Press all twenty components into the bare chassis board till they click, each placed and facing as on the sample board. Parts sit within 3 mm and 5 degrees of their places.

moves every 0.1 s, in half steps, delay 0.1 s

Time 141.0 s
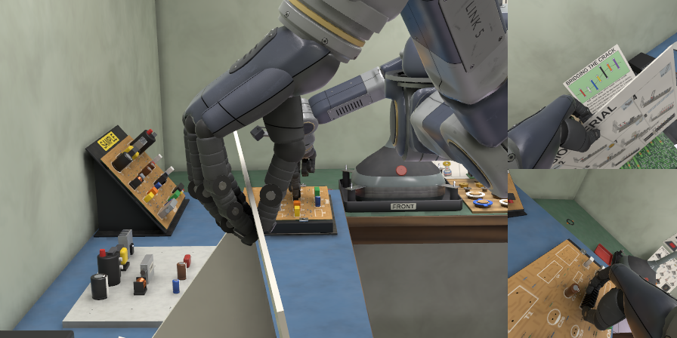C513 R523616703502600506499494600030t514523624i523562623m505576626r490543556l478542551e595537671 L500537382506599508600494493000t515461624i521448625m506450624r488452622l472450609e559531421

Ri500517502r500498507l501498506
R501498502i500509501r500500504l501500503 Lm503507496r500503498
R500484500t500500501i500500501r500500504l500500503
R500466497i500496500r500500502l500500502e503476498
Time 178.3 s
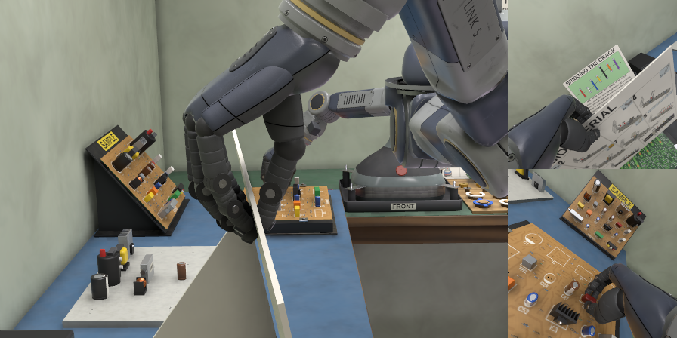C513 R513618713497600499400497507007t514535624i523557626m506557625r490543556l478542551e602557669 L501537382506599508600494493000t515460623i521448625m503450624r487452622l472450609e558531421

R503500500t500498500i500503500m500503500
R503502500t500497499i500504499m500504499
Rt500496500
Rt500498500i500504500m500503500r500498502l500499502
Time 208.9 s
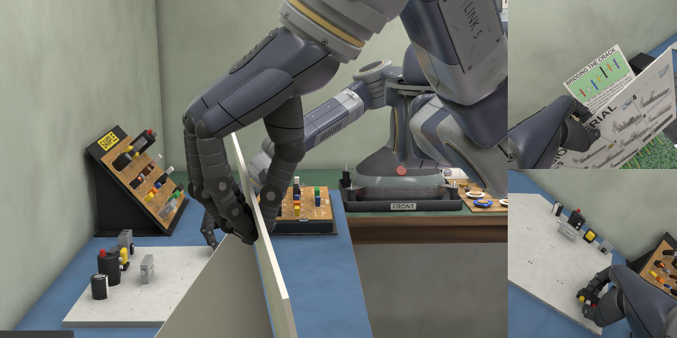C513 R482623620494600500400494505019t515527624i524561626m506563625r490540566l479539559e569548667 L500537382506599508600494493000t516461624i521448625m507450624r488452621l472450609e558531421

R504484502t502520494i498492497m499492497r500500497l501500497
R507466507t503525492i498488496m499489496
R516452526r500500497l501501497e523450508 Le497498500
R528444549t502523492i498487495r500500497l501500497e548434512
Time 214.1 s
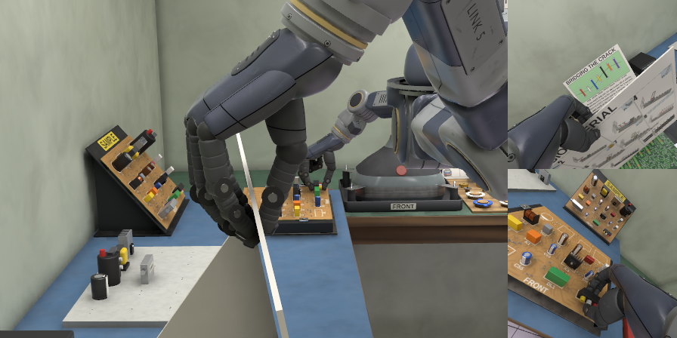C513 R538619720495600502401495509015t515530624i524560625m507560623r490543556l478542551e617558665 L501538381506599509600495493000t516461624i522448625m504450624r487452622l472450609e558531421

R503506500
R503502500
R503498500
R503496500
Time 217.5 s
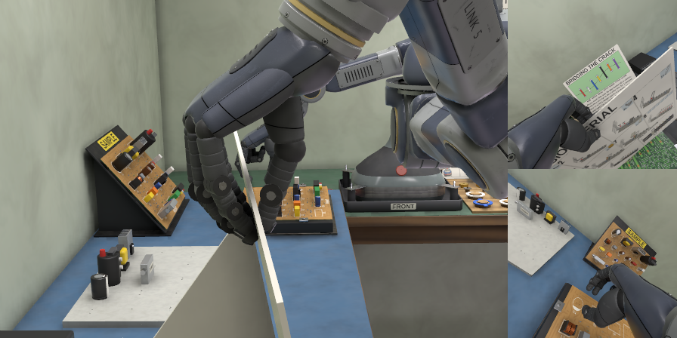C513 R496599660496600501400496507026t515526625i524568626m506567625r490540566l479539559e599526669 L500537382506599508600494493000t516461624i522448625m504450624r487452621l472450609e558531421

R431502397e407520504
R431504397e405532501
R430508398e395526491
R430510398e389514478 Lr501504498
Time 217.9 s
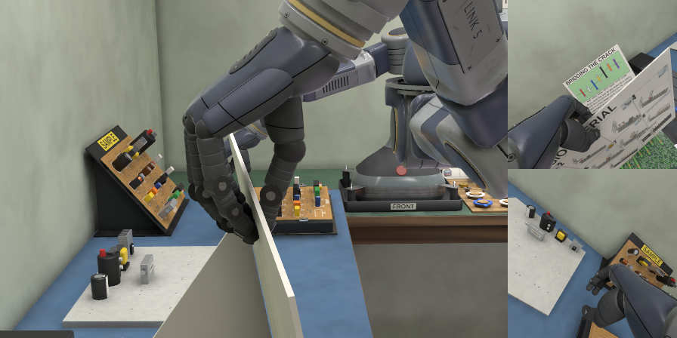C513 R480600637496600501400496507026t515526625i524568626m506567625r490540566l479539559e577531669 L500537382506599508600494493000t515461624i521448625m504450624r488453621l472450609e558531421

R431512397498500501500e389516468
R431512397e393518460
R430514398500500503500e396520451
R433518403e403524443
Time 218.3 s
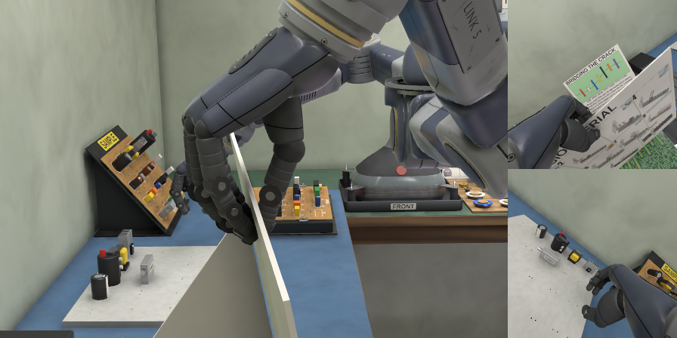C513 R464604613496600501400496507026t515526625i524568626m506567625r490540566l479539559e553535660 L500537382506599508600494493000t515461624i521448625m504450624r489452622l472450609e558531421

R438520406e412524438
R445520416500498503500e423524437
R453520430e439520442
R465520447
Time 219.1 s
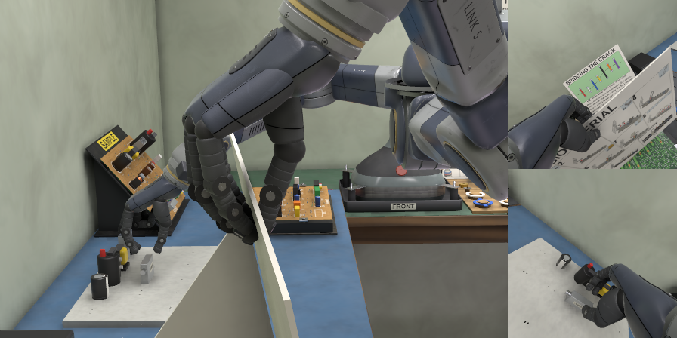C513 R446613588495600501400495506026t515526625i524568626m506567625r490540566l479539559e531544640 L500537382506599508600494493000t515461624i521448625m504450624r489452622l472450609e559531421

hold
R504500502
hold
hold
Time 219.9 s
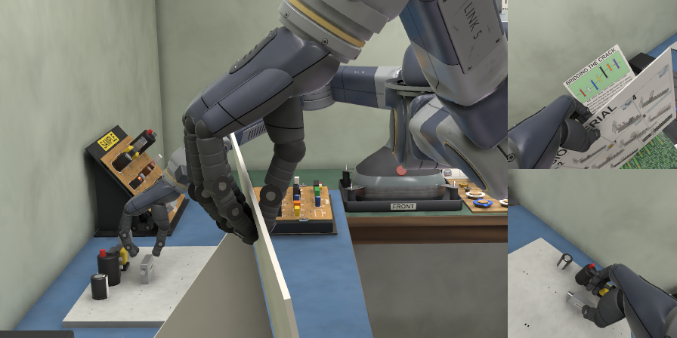C513 R446613588494600501400494506026t515526625i524568626m506567625r490540566l479539559e531544640 L500537382506599508600494493000t515461624i521448625m504450624r488452622l472450609e558531421

hold
hold
R504510502
R504522502
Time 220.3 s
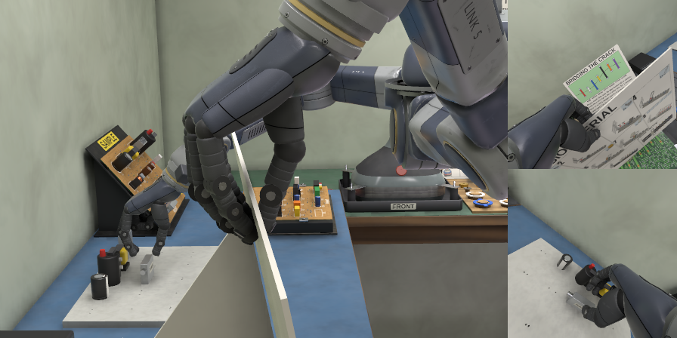C513 R446614588494600501400494506026t515526625i524568626m506567625r490540566l479539559e531544640 L500537382506599508600494493000t515461624i521448625m504450624r488452621l472450609e558531421

R504528502
R503526500t500505500i500495500m500495500e494510492
R503518500t500506500i500494500
R501508502500500500500t500506500i500494500m500494500
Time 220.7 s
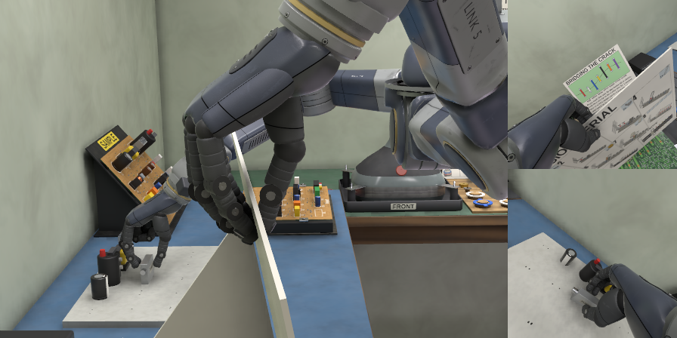C513 R447620588495600501400495506018t515530625i524564626m506564626r490540566l479539559e531547639 L500537382506599508600494493000t515461624i521448625m504450624r488452621l472450609e558531421

Rt500505500i500494500m500494500
R503500500t500505500i500494500m500494500
Rt500501500i500493500m500494500
Rt500506498i499497499m500497499
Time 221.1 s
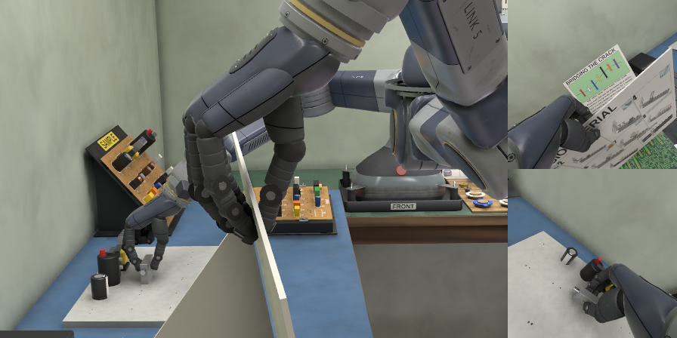C513 R447620588495600501400495506011t515532625i524558626m507558626r490540566l479539559e530547639 L501537382506599508600494493000t515461624i521448625m504450624r488452621l472450609e558531421

R504500502t501516495i498494497m499494497r500500498l500501499
Rt503525490i498491495m499491494r500500497l501500497
Rt503526489i498488495m499489494r500500497l501500497
Rt503525490i498487495m499488494r500500497l501500497
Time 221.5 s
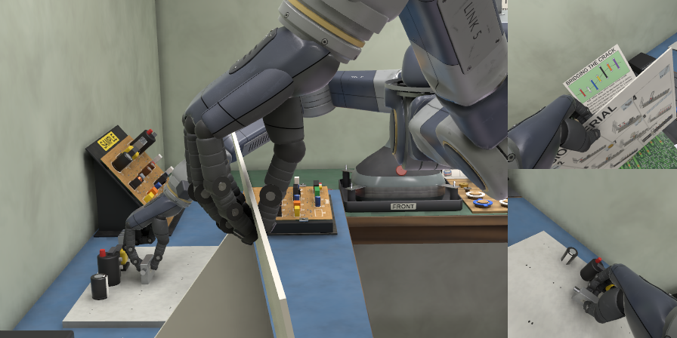C513 R447620588495600501400495506008t515535624i524558625m506558625r490540564l479539557e531547639 L500537382506599508600494493000t515461624i521448625m504450624r488452621l472450609e558531421

R501496502r500500497
R505482504r500500497l500500498
R511468509r500500497l500500498
R530462528
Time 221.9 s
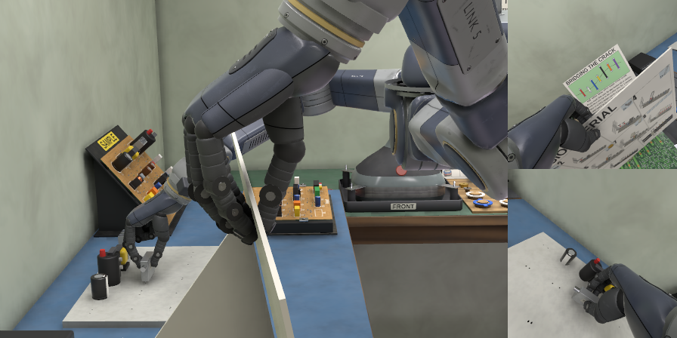C513 R447617588495600501400495506008t515535624i524558625m506558625r490540560l479539554e532546641 L500537382506599508600494493000t515461624i521448625m504450624r488452621l472450609e558531421

R551460547r500501497l500501498e539470548
R570460568e561466565
R585464582e581464573
R593472586r500501499l500501499e594470570
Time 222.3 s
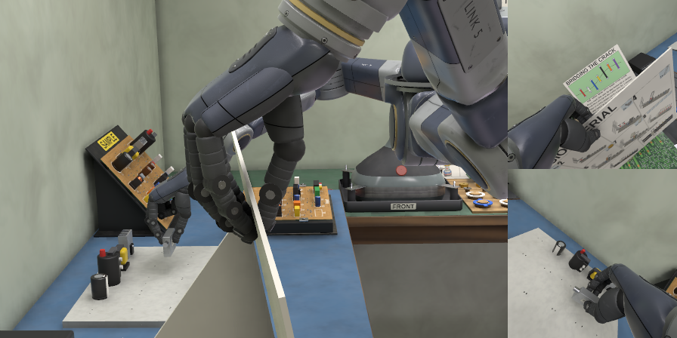C513 R461609602494600501400494506008t515535624i524558625m506558625r490541557l479540552e545538655 L501537382506599508600495493000t515461624i521448625m504450624r488452621l472450609e559531421

R594476588e608468566
R595476589e614468554
R596482591r499501499l500501499e622470544
R595484589e624468530
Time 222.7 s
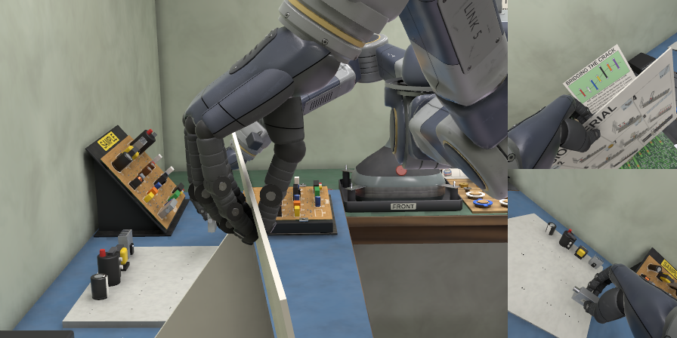C513 R482604621494600501400494506008t515535624i524558625m506558625r490542557l478541551e571532667 L500537382506599508600494493000t515461624i521448625m504450624r488452621l472450609e558531421

R596488591e629464516
R596490591e633466504
R596494591e632482492 Lm501509495
R596498591e627490481
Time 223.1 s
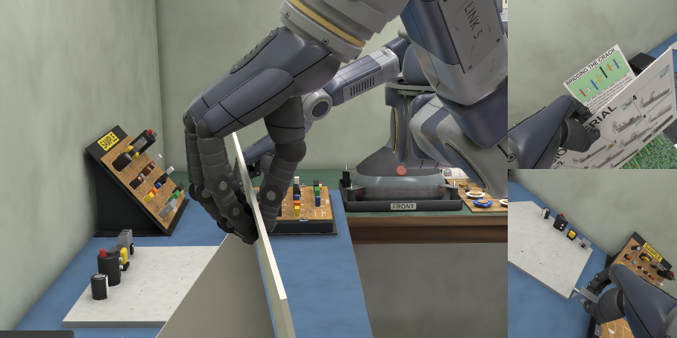C513 R503602641494600501400494506008t515535624i524558625m506558625r490542556l478542551e601526668 L501537382506599508600494493000t516461624i521448625m505450624r488452621l472450609e558531421

R594500590499498498500
R591504587 Lt502466482m499511493
R586510583
R577518573
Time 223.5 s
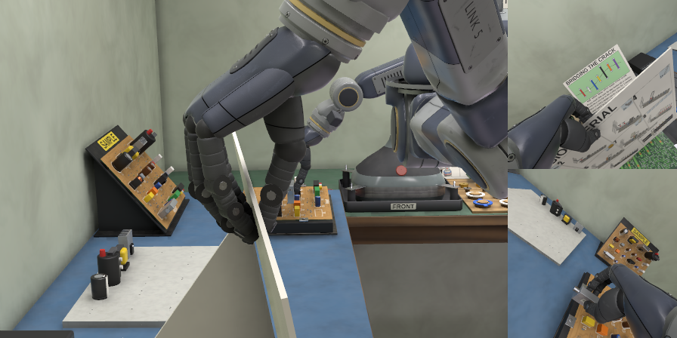C513 R523603660494600500400494506008t515535624i524558625m506558625r490542556l478542551e625528661 L501537382506599508600494493000t516461624i521448625m506450624r488452621l472450609e558531421

R566524561
R550530546e539536479
R536532533
R519530521
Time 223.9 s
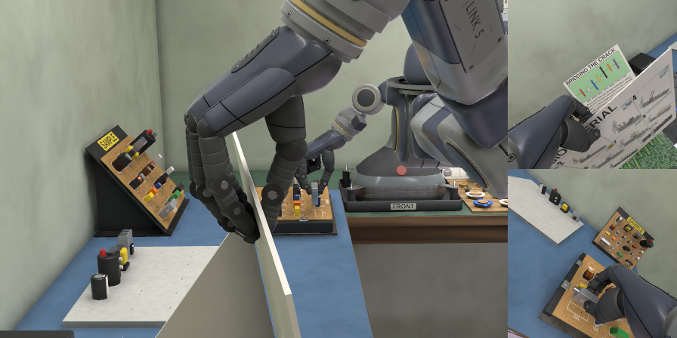C513 R534609670494600500400494505008t515535624i524558625m506558625r490542556l478542551e636538656 L501537382506599508600495493000t516461624i521448625m506450624r488452621l472450609e558531421

R507526507
R503516500
hold
R501498502
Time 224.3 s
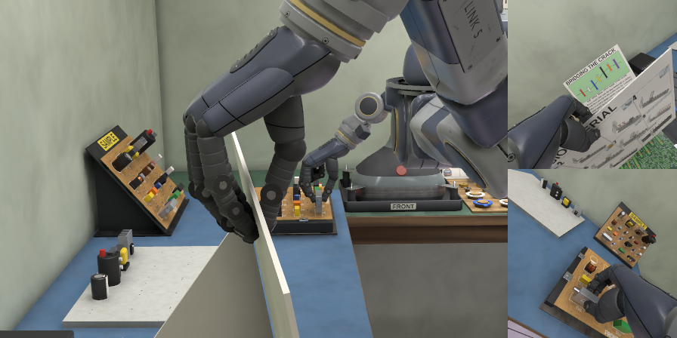C513 R535613671495600500400495505008t515535624i524558625m506558625r490542556l478542551e636540656 L501537382506599508600494493000t516461624i521448625m506450624r488452621l472450609e558531421

R501498502
hold
hold
hold
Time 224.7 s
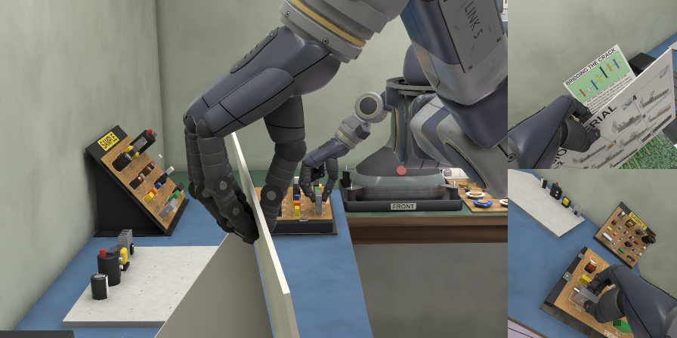C513 R535612671495600500400495505008t515535624i524558625m506558625r490542556l478542551e636540656 L501537382506599508600494493000t516461624i521448625m506450624r488452621l472450609e558531421

R501500502
hold
Rt502524490r500501500
hold
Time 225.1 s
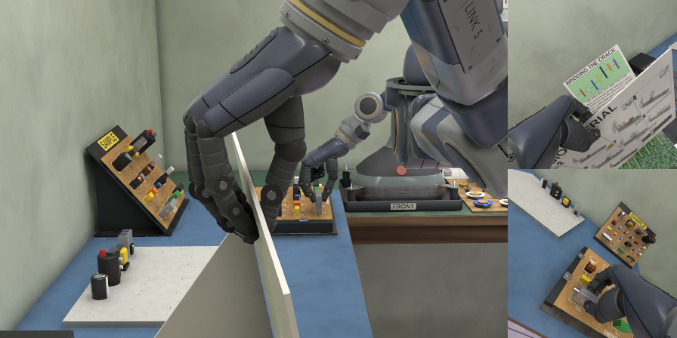C513 R535613671495600500400495505008t515535624i524558625m506558625r490542556l478542551e636540656 L501537382506599508600494493000t516461624i521448625m506450624r488452621l472450609e558531421

hold
R501502502501500502500
R501504502500500503500
R503504500500500503500
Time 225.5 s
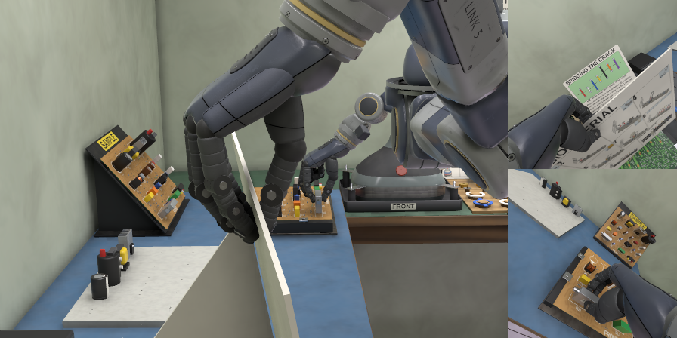C513 R535613671494600500400494505008t515535624i524558625m506558625r490543556l478542551e636541656 L501537382506599508600494493000t516461624i521448625m506450624r488452621l472450609e558531421

R503504500 Lt503466482r500502499
R503506500
R501506502
R501508502
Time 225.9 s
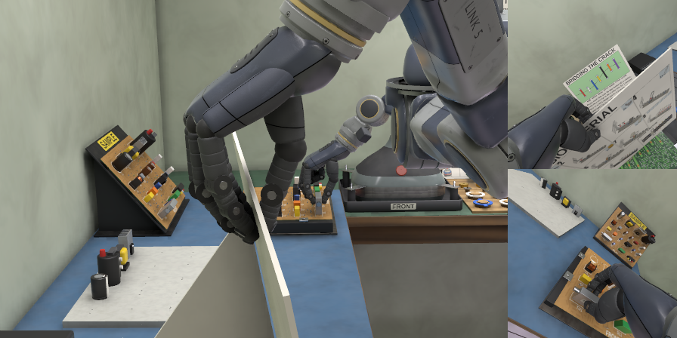C513 R535614671493600501400493505008t515535624i524558625m506558625r490543556l478542551e637542656 L501537382506599508600494493000t516461624i521448625m506450624r488452621l472450609e558531421

R501508502
hold
hold
hold
R501512502
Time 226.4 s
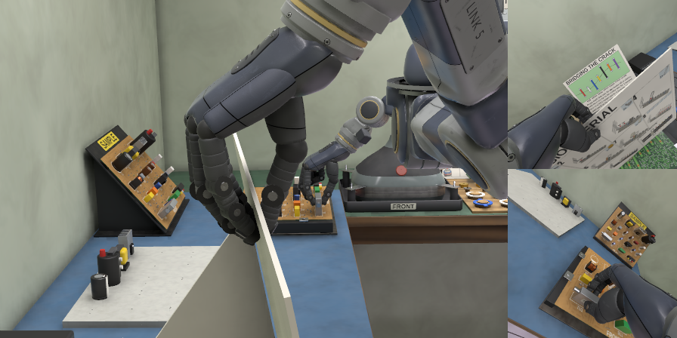C513 R535614671493600501400493505008t515535624i524558625m506558625r490543556l478542551e636542656 L501537382506599508600495493000t516461624i521448625m506450624r488452621l472450609e558531421

R503518500
R503522500
R502526503499498498500
R502526503
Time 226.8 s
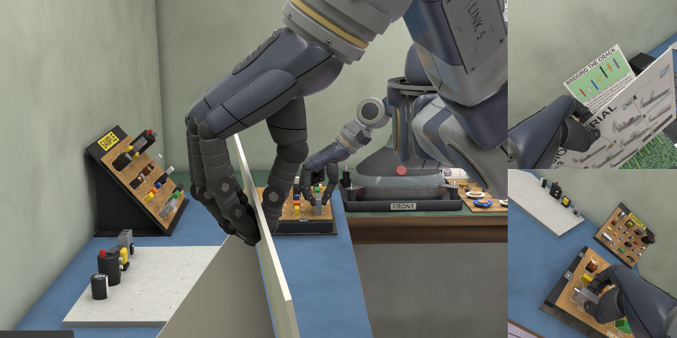C513 R535615671492600501400492505008t514535624i524557625m506558625r490543556l478542551e636544656 L501537381506599509600495493000t516461624i521448625m506450624r488452621l472450609e558531421

R502528503
hold
hold
hold
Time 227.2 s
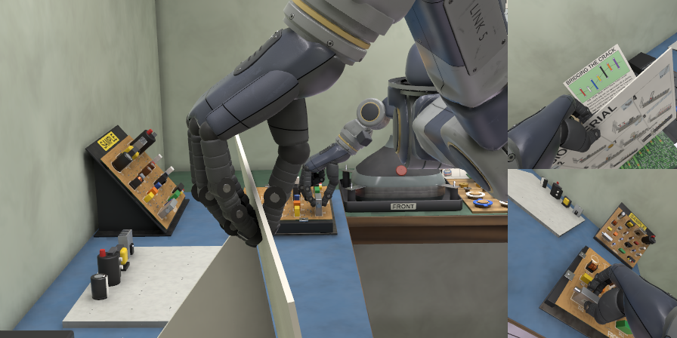C513 R535615671492600501400492505008t514534624i524557625m506557624r490543556l478542551e636544656 L501538381506599509600495493000t516461624i521448625m506450624r488452621l472450609e558531421

R502516503
R501506502e500488503 Lt503465481r501503499
R501502502e498488501
R501496502
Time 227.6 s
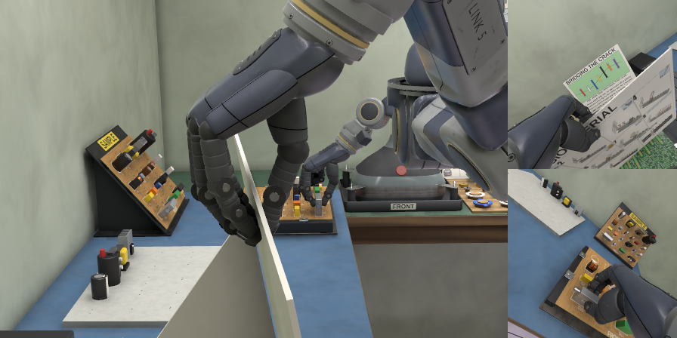C513 R535615671493600501400493504008t514534624i524557625m506557625r490543556l478542551e636542656 L501537382506599508600495493000t516461624i521448625m506450624r488452621l472450609e558531421

R501494502
R501494502
hold
hold
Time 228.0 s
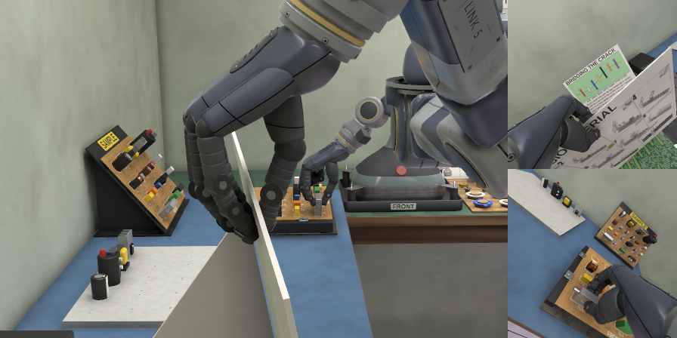C513 R535615671494600500400494504008t514534624i524558625m506558625r490543556l478542551e636542656 L501537382506599508600494493000t516461624i521448625m506450624r488452622l472450609e558531421

R501496502t501513496i499494498m500494497
R501498502t499500500i499500500m500499500
R503500500t500499500i500502500m500502500
Rt500498500i500503500m500503500
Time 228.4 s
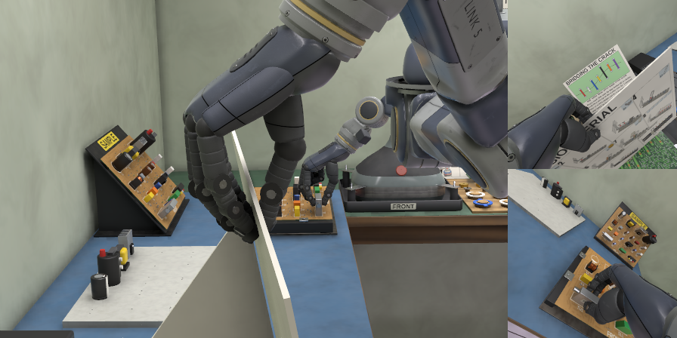C513 R534615671493600500400493504011t514532625i523558626m506558625r490543556l478542551e636542656 L501537382506599508600494493000t516461624i521448625m506450624r488452622l472450609e558531421

R504502502t500497500i500504500m500504500
Rt500496500i500505500m500505500r500499502l500499501
Rt500498500r500500504l501497503
Rr500499504l500499504
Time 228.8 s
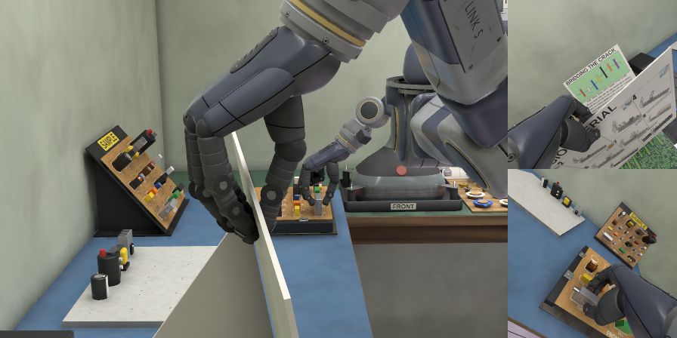C513 R535615671493600501400493504019t514529625i523563625m506563625r490542557l478541551e636542656 L501537382506599508600494493000t516461624i521448625m506450624r488452622l472450609e558531421

Rt501500500r500497504l500499503
Rr500498504l501499506
R500492500r500499505
R500476500r500501503
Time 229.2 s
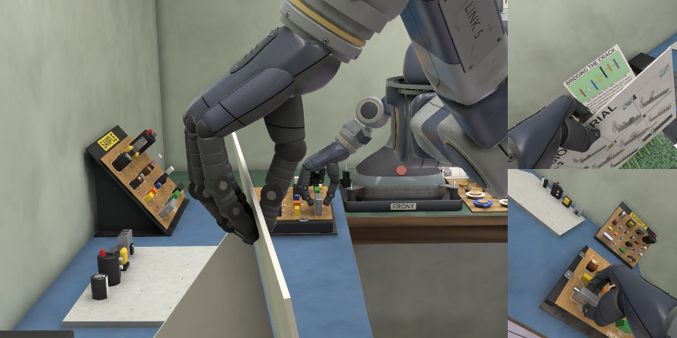C513 R535615671493600500400493504021t515529624i524565625m506565625r490540563l478539557e636542656 L501537382506599508600494493000t516461624i521448625m506450624r488452622l472450609e558531421

R491458491r500500502
R475444476e486452508
R455442454t500492500i500508500m500508500e459436519
R431448431t500490500i500511500m500511500e434424527
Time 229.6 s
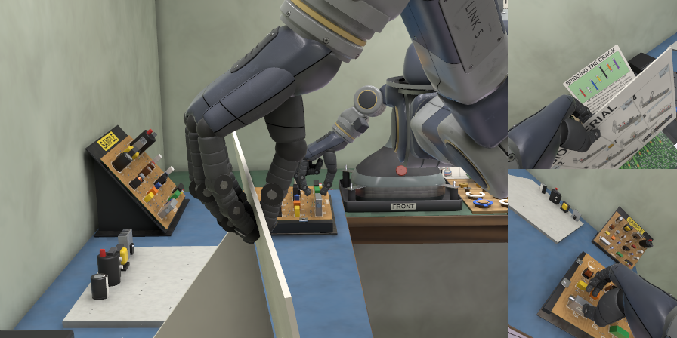C513 R531605668493600501400493505021t515528624i524565625m506565625r490540566l479539559e632532658 L501537382506599508600495493000t516461624i521448625m506450624r488452622l472450609e558531421

R417460417i500509500e417446535
R410470412e403476537
R410478412500502500500e396510540
R410484412t500499500
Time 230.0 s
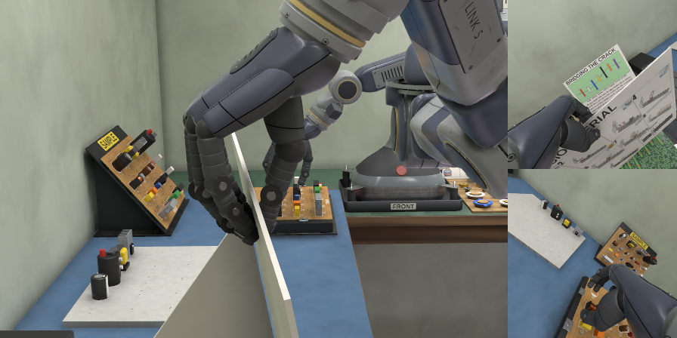C513 R512596649494600501400494504041t515519624i524575626m506576625r490540566l479539559e612526666 L500537382506599508600494493000t516461624i521448625m506450624r488452622l472450609e558531421

R409490410
R409494410
R408496408e362536500
R410498407
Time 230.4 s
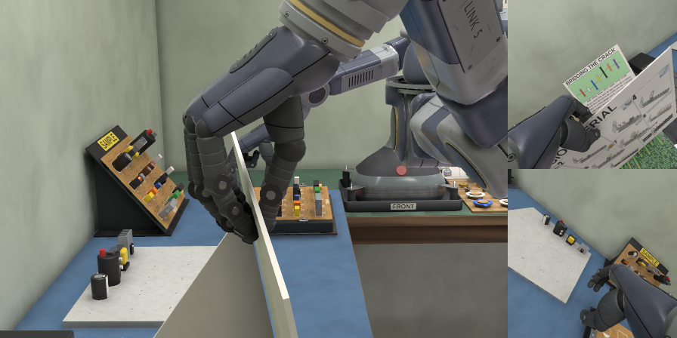C513 R491595629494600501400494505042t515518624i524575626m506576625r490540566l479539559e582531669 L500537382506599508600494493000t516461624i521448625m506450624r488452622l472450609e558531421

R411502409
R409504410e368514452
R411508409e378512442
R411510409498502501500e388514432
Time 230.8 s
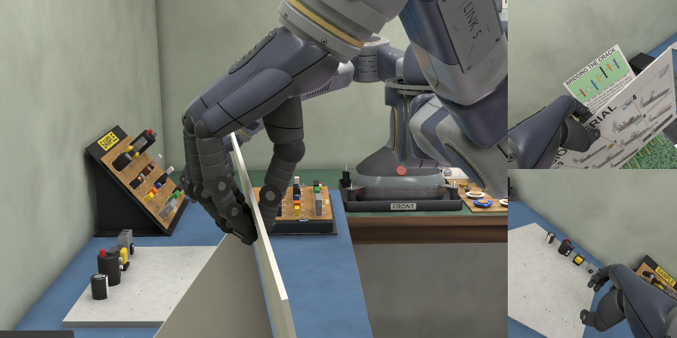C513 R470596609495600501400495505042t515518624i524575626m506576625r490540566l479539559e553535660 L500537382506599508600494493000t516461624i521448625m506450624r488452622l472450609e558531421

R409514410e396516422
R409518410e404522413
R413522412e412524403
R417526417e424528400
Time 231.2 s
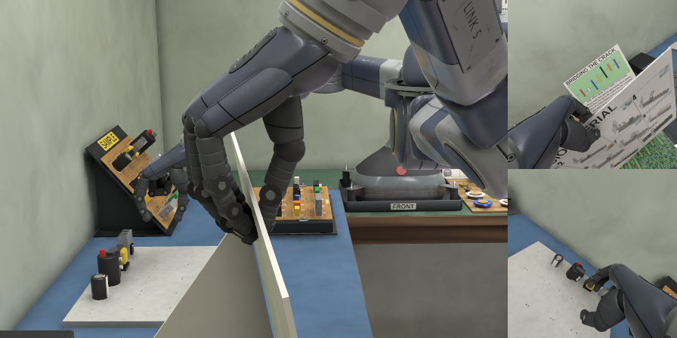C513 R452599591495600500400495506042t515518624i524575626m506576625r490540566l479539559e536538646 L500537382506599508600494493000t516461624i521448625m506450624r488452622l472450609e558531421

R424528424e438530402
R434530434e454530408 Li498522487m499510494
R447532449e468528420
R459532463
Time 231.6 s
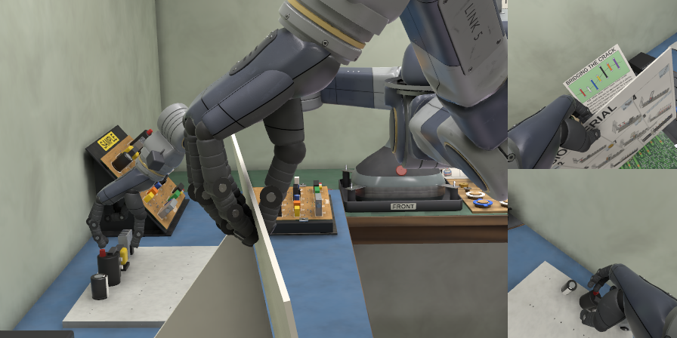C513 R435606573496600500400496506042t515518624i524575626m506576625r490540566l479539559e522544625 L500538382506599508600494493000t516461624i521448625m506450624r488452622l472450609e559531421

R475532479 Lm500508496
R489528491
R494516499
R498506501500500500500
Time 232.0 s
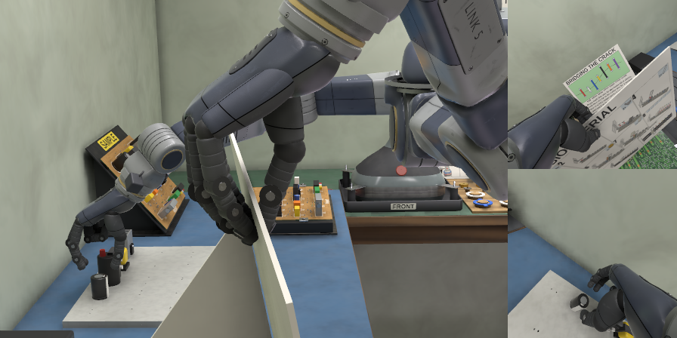C513 R428613567495600500400495506042t515518624i524575626m506576625r490540566l479539559e519549614 L500537382506599508600494493000t516460624i521448625m504450624r488452622l472450609e559531421

hold
R504498502
hold
hold
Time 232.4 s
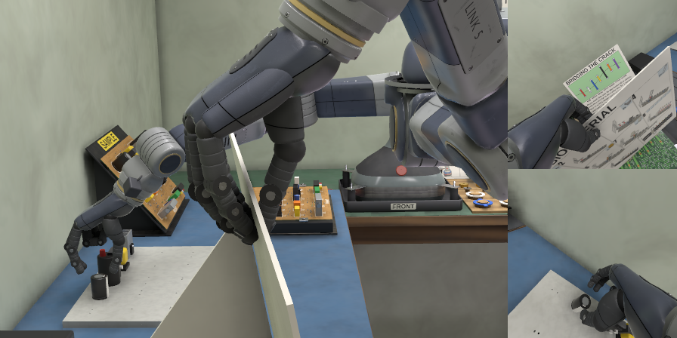C513 R428614567495600500400495506042t515518624i524575626m506576625r490540566l479539559e519550613 L500537382506599508600494493000t516460623i521448625m504450624r488452622l472450609e559531421

R502498503
hold
R502496503
hold
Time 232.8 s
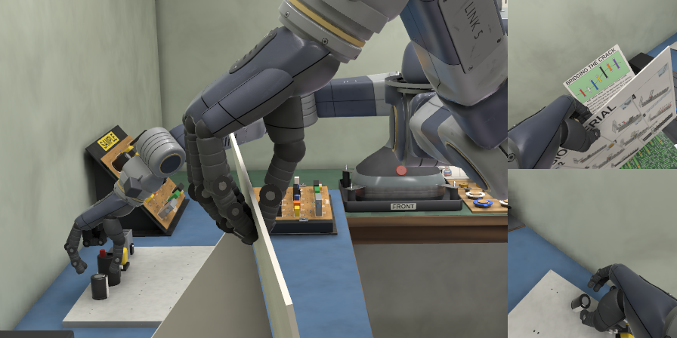C513 R428614567495600501400495506042t515518624i524575626m506576625r490540566l479539559e519550614 L500537382506599508600494493000t516460623i521448625m504450624r488452622l472450609e559531421

hold
hold
R504508499
R506520498
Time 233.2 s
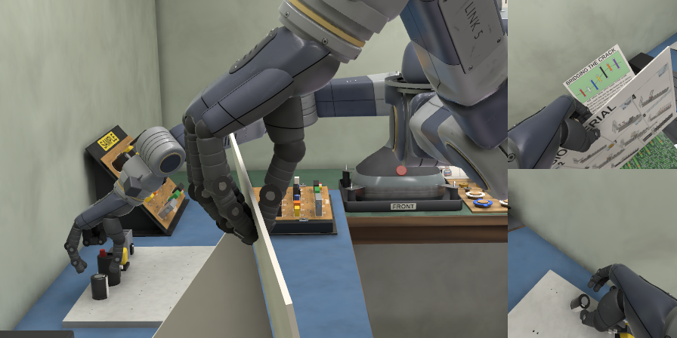C513 R428613567495600500400495506042t515518624i524575626m506576625r490540566l479539559e519550614 L500537382506599508600494493000t516460623i521448625m504450624r488452622l472450609e559531421

R506526501
R504524502t500505500i500495500m500496500
R503516500m500495500
R503508500t500505500i500494500m500495500
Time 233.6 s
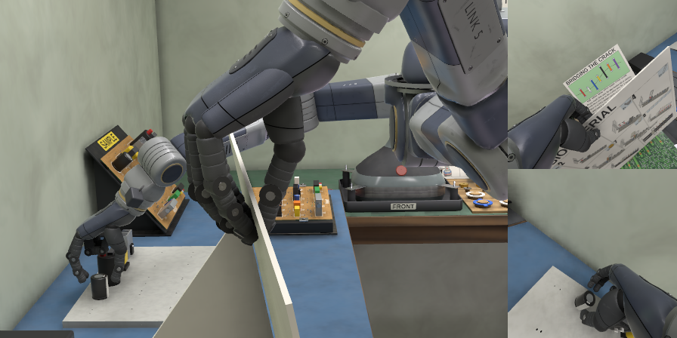C513 R428619567495600500400495506037t515521624i524573626m506574625r490540566l479539559e519553613 L500537382506599508600494493000t516460623i521448625m504450624r488452622l472450609e559531421

Rt500505500i500494500m500495500
R504500502t500504500i500494500m500495500
Rt500504500i500494500m500495500
Rt500502500i500499500m500495500
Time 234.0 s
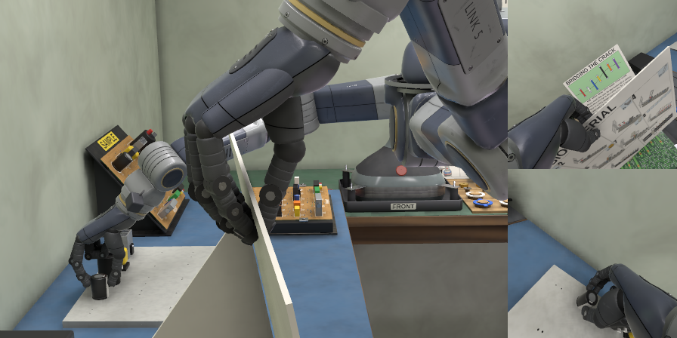C513 R428620567495600501400495506026t515525625i524567626m506568625r490540566l479539559e519553613 L500537382506599508600494493000t516460623i521448625m504450624r488452622l472450609e559531421

Rt500500499m500495500
Rt500506499i499495499m500498499
Rt501516496i499490497m500495497r500501498l500501498
Rt502521495i499489497m500493497r500500497l501500497
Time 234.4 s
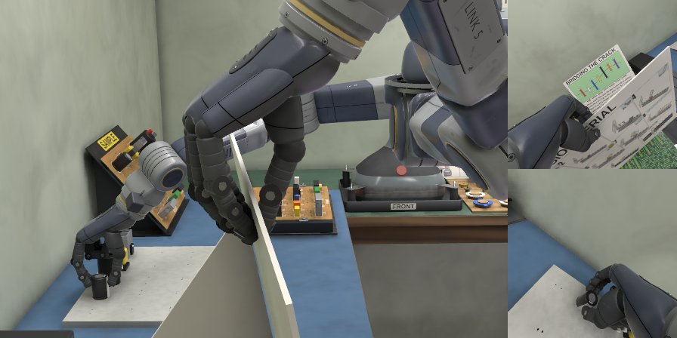C513 R428620567495600501400495506024t515526624i524565626m506565625r490540566l479539559e519553613 L500537382506599508600494493000t516460623i521448625m504450624r488452622l472450609e559531421

Rm500492497r500500497l501500497
Rr500500497l501500497
R503490500t502519494i498489497r500500497
R503474500t502520494m500491497r500500497l500500498
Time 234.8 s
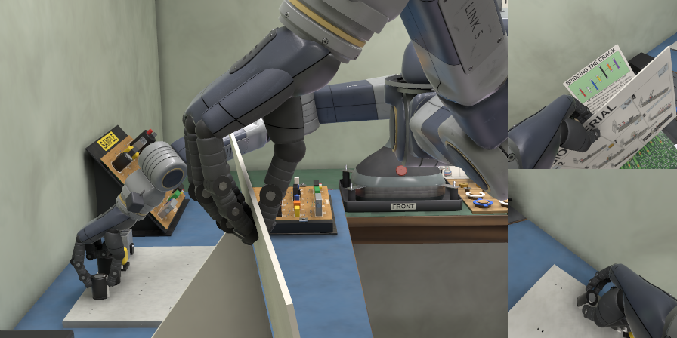C513 R429620567495600501400495506022t515528625i524564626m506565625r490540562l479539555e519553613 L501537382506599508600494493000t516460623i521448625m504450624r488452622l472450609e559531421

R505452504r500501497l500500498e500472510
R507430510e499458516
R521420529r500501497l500501498
R541422557t502521493i498488496m499490496
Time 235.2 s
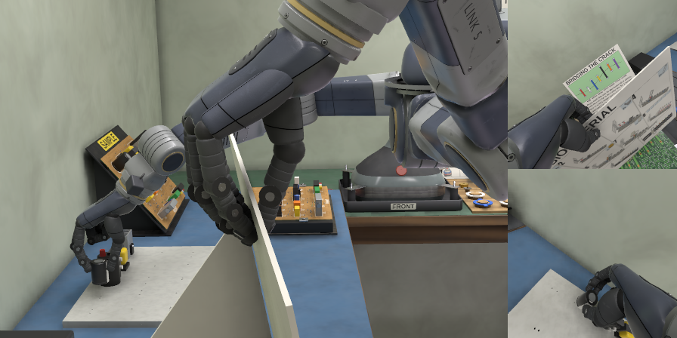C513 R429608568495600501400495506021t515528624i524564626m506565625r490541558l479539553e520545619 L500537382506599508600494493000t516460623i521448625m504450624r488452622l472450609e559531421

R556436585t503522493i498487496r500501498e538464595
R566456600t503524491i498486495m500489495l500501499e553470602
R571472607t503525491m500488495r500501499e563478600
R575484609r499501499l500501499e576482596
